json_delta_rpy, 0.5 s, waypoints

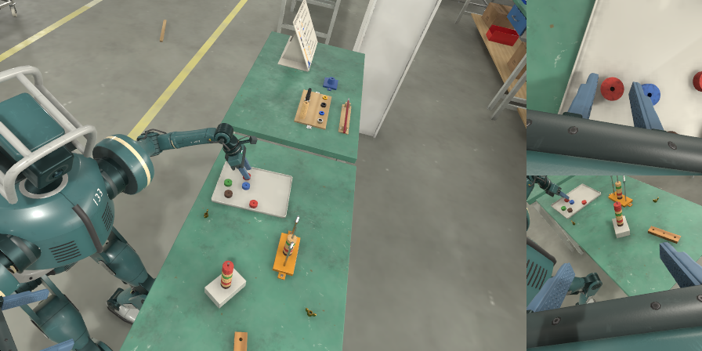R 303 -199 354, 29 81 -50, 95 -31 4, 110. L 256 616 38, 45 23 -86, 45 -89 0, 41. Base. Camera 683 -264 1045, -26 64 -72, 86 50 14

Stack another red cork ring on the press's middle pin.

{"right": {"position": {"x": -0.1, "y": 0.0, "z": 0.0}}, "left": {"position": {"x": -0.2, "y": -0.1, "z": -16.9}}}
